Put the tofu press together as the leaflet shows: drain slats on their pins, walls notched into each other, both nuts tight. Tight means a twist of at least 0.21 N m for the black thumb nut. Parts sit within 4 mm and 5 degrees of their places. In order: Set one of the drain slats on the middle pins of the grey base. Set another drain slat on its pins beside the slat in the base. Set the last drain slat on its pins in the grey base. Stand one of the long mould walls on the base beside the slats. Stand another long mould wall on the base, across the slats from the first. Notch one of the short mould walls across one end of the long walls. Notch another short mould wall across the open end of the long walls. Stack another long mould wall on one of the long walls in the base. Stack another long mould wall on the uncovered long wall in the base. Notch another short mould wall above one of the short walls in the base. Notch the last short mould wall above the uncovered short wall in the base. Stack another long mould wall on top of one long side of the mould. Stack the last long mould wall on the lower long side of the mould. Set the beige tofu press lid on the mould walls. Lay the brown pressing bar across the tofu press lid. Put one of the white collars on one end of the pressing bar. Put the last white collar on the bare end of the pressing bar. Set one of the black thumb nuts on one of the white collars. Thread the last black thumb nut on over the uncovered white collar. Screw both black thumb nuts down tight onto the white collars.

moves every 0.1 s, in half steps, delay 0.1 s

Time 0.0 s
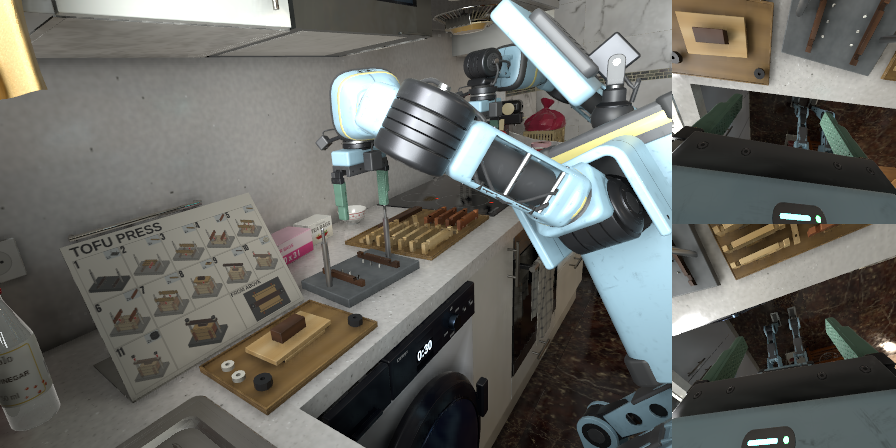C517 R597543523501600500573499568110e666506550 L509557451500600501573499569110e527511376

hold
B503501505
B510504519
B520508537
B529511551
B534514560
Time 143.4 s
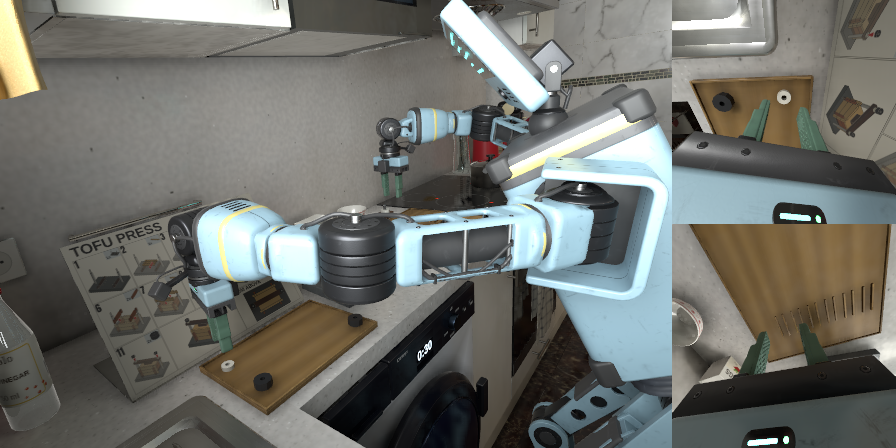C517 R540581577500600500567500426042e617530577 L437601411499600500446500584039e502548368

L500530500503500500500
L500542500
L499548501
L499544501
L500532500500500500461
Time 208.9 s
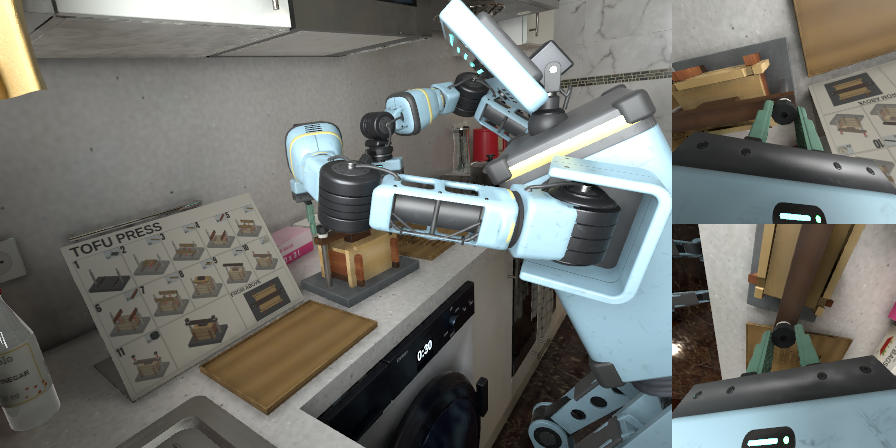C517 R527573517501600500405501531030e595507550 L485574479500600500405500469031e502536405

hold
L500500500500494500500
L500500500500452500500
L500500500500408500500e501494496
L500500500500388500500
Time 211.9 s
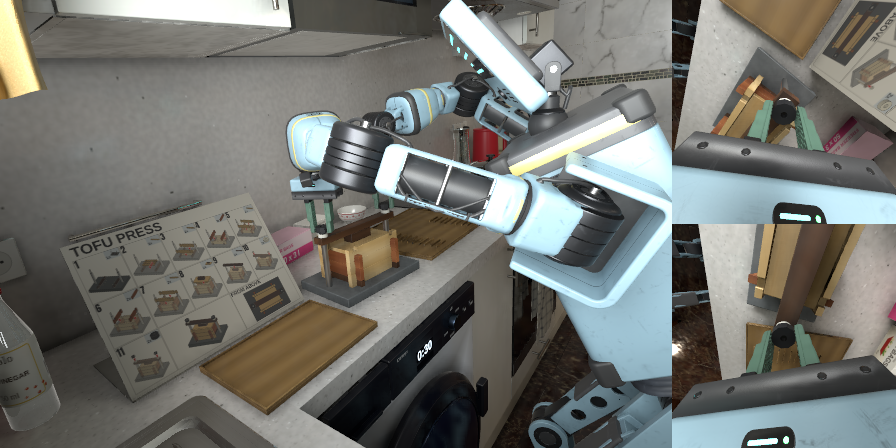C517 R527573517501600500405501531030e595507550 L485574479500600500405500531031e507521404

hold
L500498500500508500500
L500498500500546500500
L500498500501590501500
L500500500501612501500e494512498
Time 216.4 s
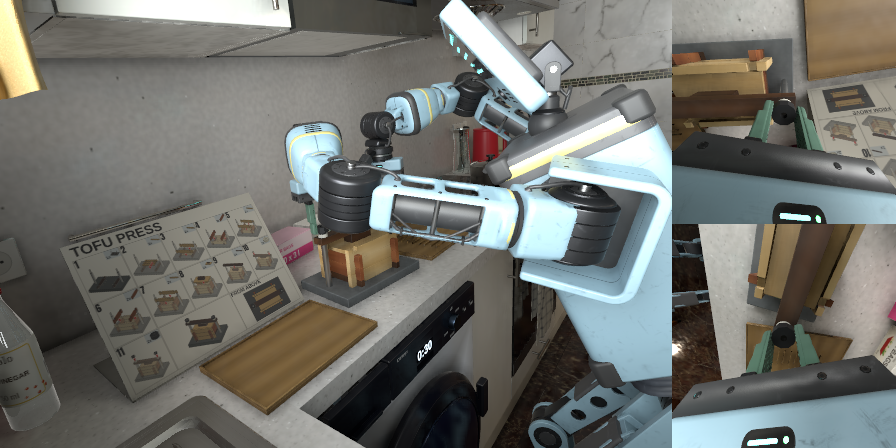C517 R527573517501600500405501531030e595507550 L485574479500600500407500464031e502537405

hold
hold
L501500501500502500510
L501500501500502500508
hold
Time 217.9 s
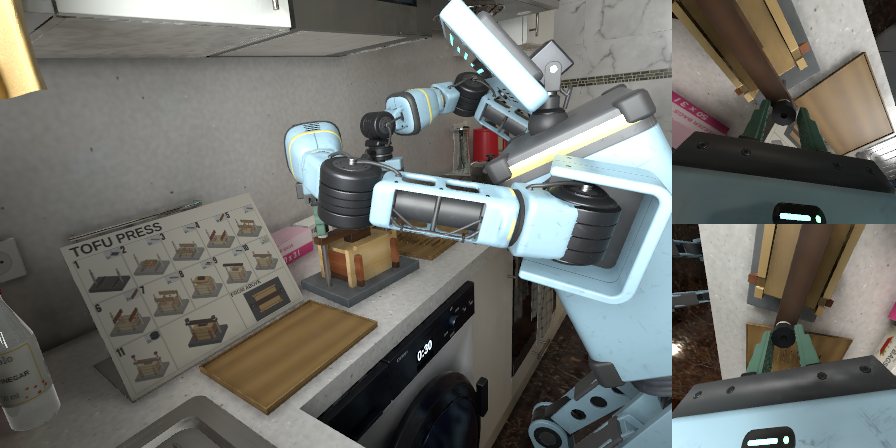C517 R527573517501600500405501531030e595506550 L486574479501600500517500401039e502534405

L500498500497382500500e503488500
Re499506501 L500502500499382499500
L501500501500384500500e503488497
L503502500500382500500
L500492500500382500500
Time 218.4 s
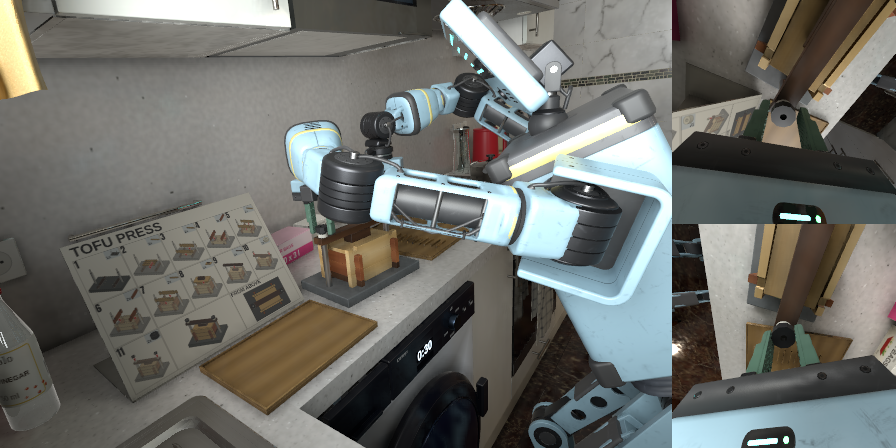C517 R527573517501600500405501531030e595507550 L486574479500600501595500470039e503531404

L500502500499382499500e503490500
L500500500499382499500
L501498501500382500500e504486496
L500500500500382500500
L500500500499384499500e504486501
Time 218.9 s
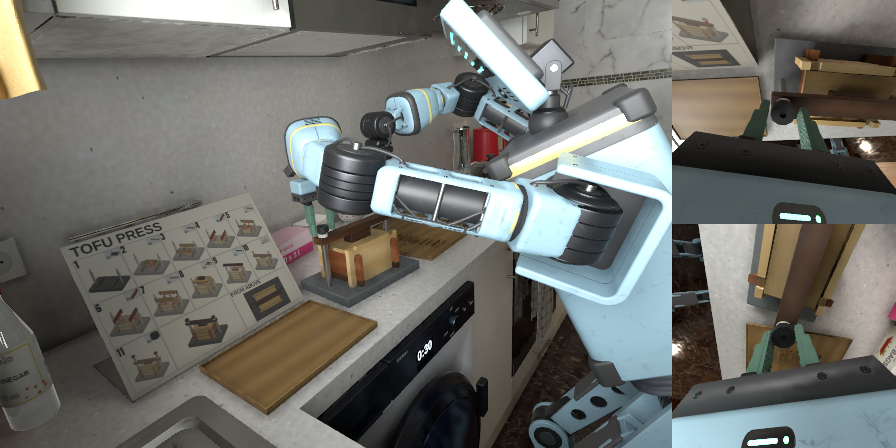C517 R527573517501600500405501531030e595507550 L486574479500600501578499563039e504529404

L501498501499382499500
L501500501500382500500
L500500500500382500500e504486498
L500500500499382499500
L501498501499382499500
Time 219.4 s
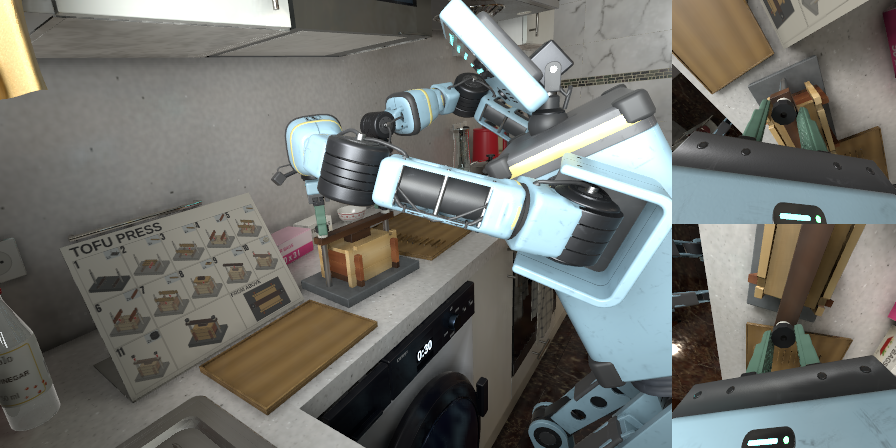C517 R527573517501600500405501531030e595507550 L485574479500600501469499595039e505525404

L501500501500384500500e507480501
L500498500499384501500
L501498501500390500461
L500500500500430500500
hold
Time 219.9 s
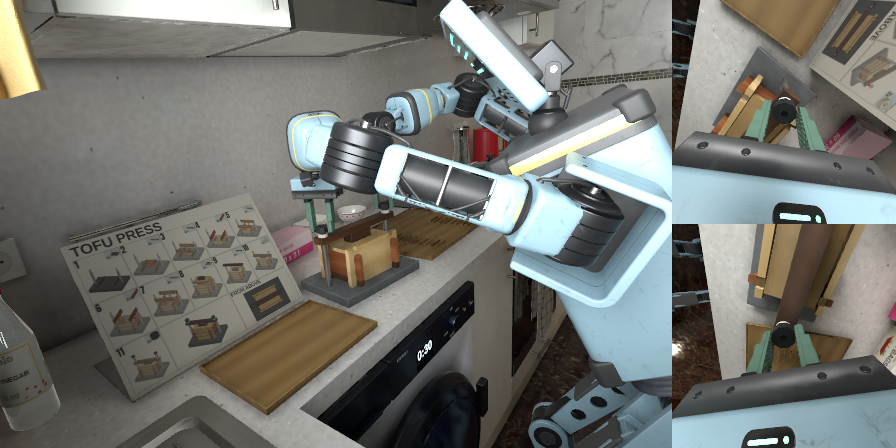C517 R527573517501600500405501531030e595507550 L485574480500600501406499533031e506522404

hold
L503500500500508500500
L501500499500546500500e499502499
L501500501500590500500
L501500501500612500500
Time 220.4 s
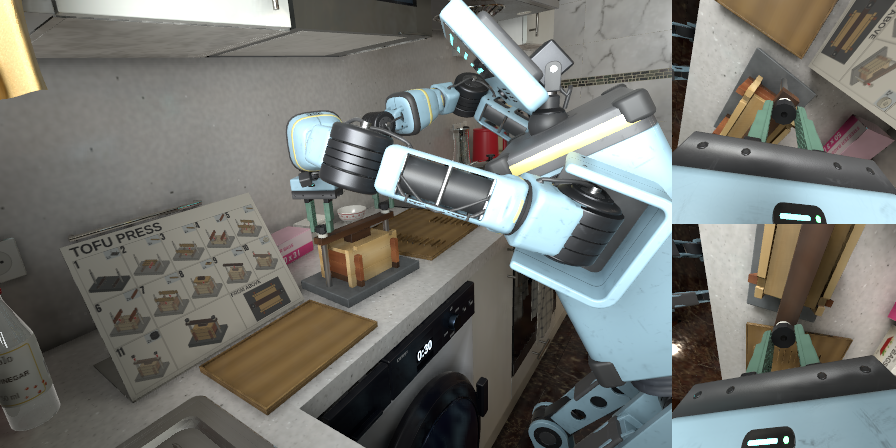C517 R527573517501600500405501531030e595507550 L485574479500600501413499549032e506522404

L501500501501616501500e494514498
L500502500501614501500
L500500500500616500500
L500500500500616500500e497510500
L499500501501616501500
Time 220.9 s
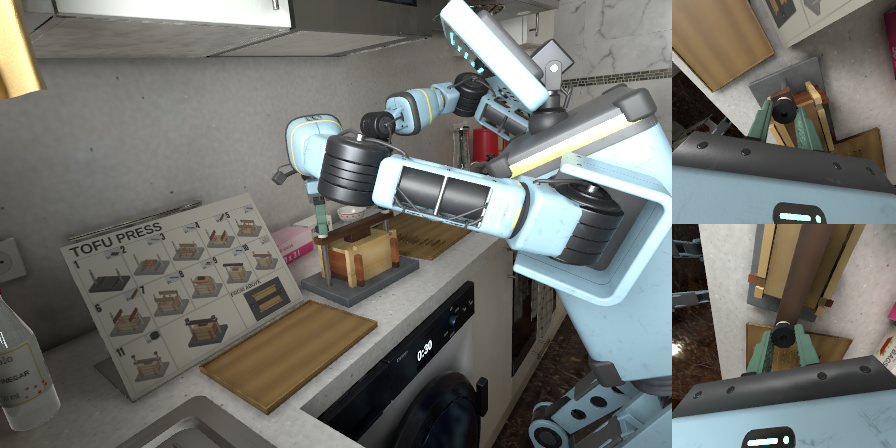C517 R527573517501600500405501531030e595507550 L486574479500600500511499599030e505526404

L500500503501614501500
L500500503503616500500e496514499
L500500503503616500500
L501500501501616501500
L501500501500614500500e499508501
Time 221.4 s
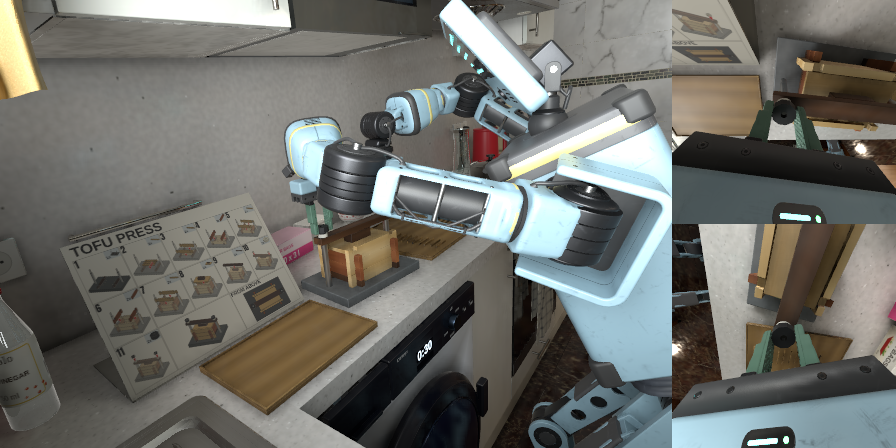C517 R527573517501600500405501531030e595507550 L485574479500600501587499549030e504529404

L501500501501614499500
L501500501501614499500
L501500501501616499500e497510503
L501500501501616499500
L503500500501614499500e499508499
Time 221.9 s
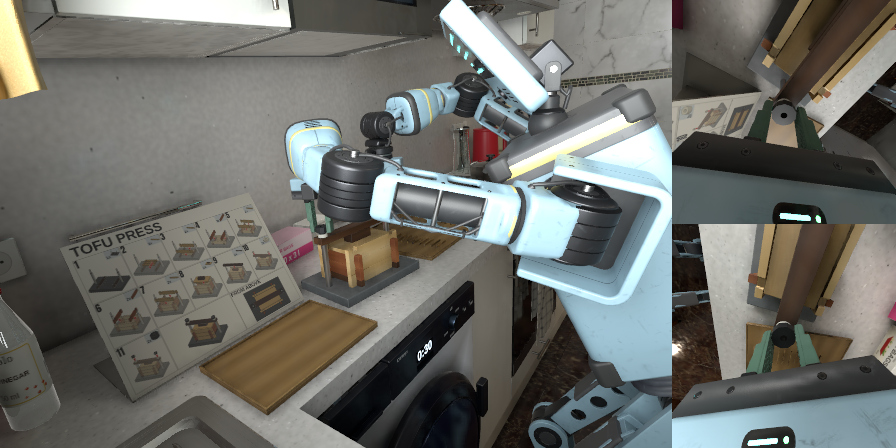C517 R527573517501600500405501531030e595507550 L485574479500600500586500448032e503532405

L501500501501614499500
L501500501500614500500e499506504
L500500500501616501500
L500500500501614501500
L500500500500614500500e499506501
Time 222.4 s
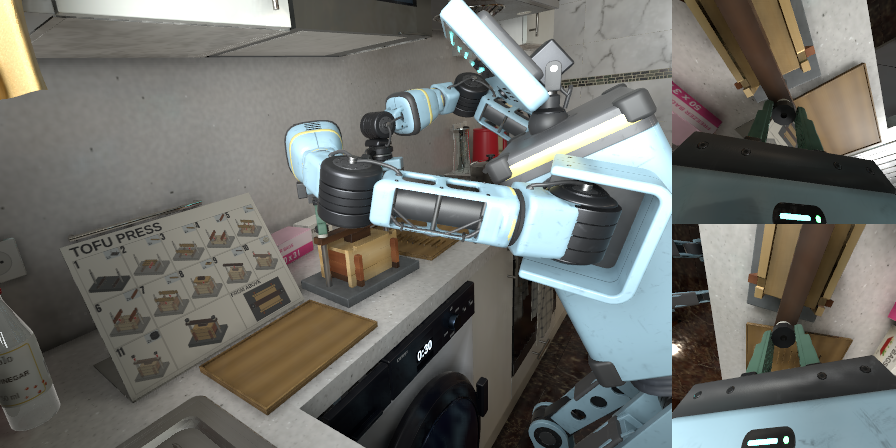C517 R527573517501600500405501531030e595507550 L486574479500600501498501400031e502534405

L501500501500608500500
L501500501500568500500
L501500501500526500500
L501500501500506500500
hold
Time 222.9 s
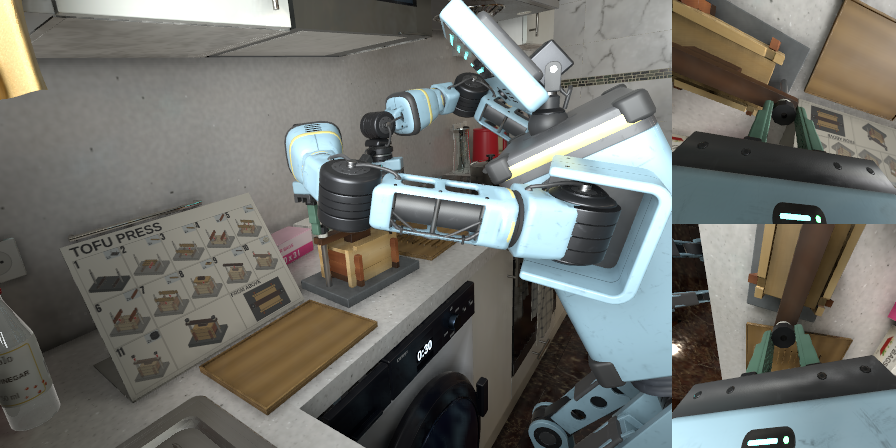C517 R527573517501600500405501531030e595507550 L485574479500600500441500419031e502536405

L501500501500506500500
L501500501500524500500
L501500501500542500500
L501500501500532500500e500496503
L501500501500514500500
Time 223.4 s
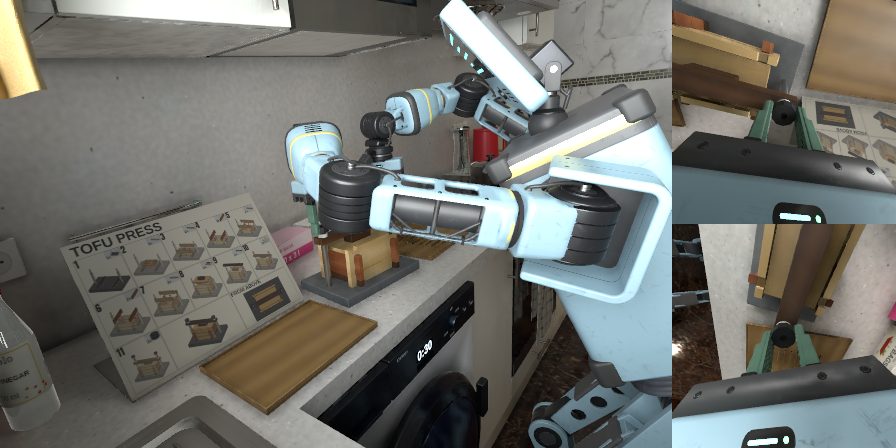C517 R527573517501600500405501531030e595507550 L486574479500600500426500432031e502536405

hold
hold
L500500503501524499500
L500500503501542499500
L501500501500532500500
